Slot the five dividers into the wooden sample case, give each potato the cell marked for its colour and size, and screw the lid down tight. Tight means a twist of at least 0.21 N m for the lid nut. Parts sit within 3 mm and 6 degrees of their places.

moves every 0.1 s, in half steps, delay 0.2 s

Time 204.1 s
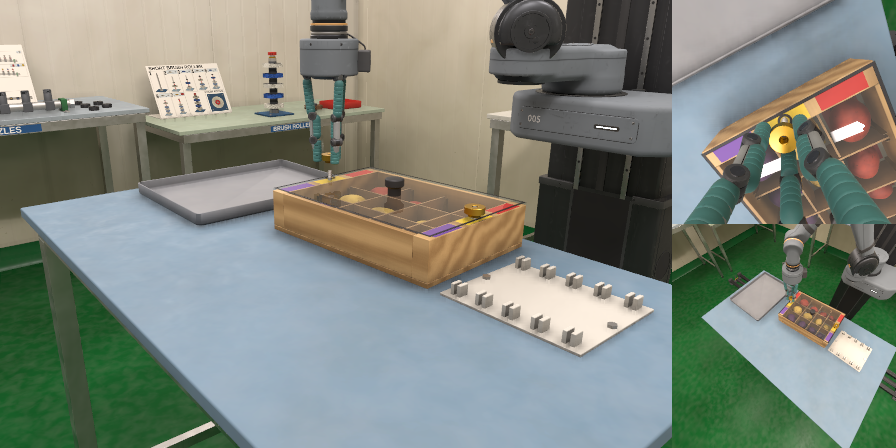C518 R496551511500600500557500582027e539436504

R500506502500510500500
R502510502500518500500
R502512502500520500500
R500510502500518500500
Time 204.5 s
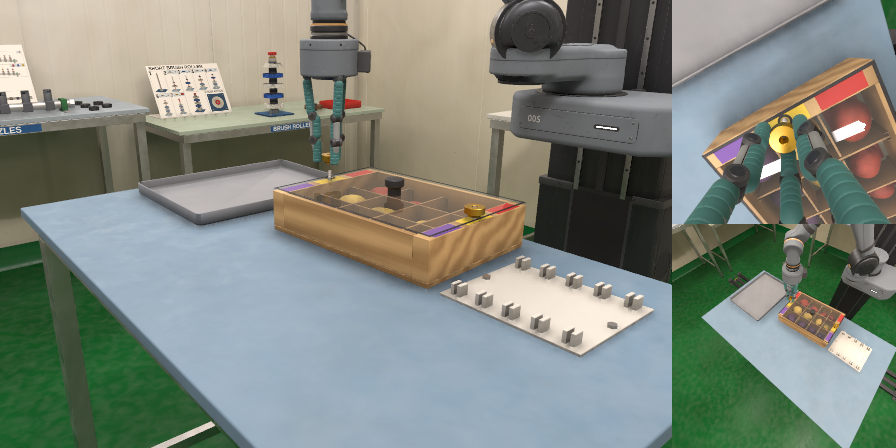C518 R496552511500600500559500581027e538437504

R500512500
R500514500
R500516500
R500514500
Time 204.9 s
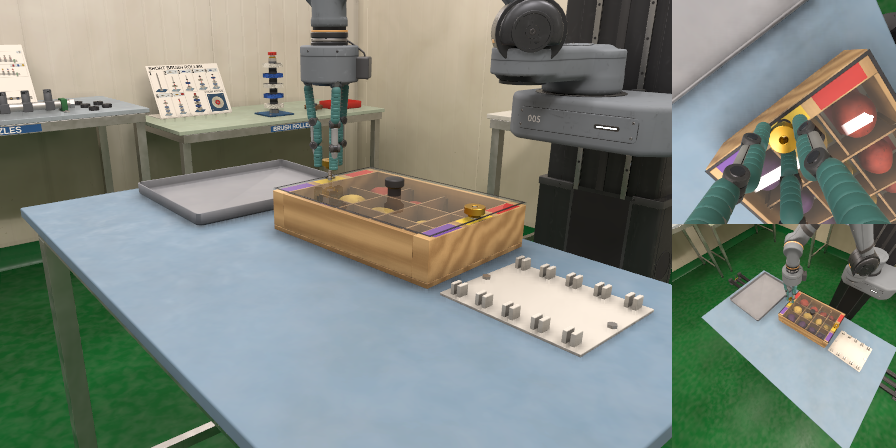C518 R496554511500600500568500573027e537438504

R500508500
hold
hold
hold
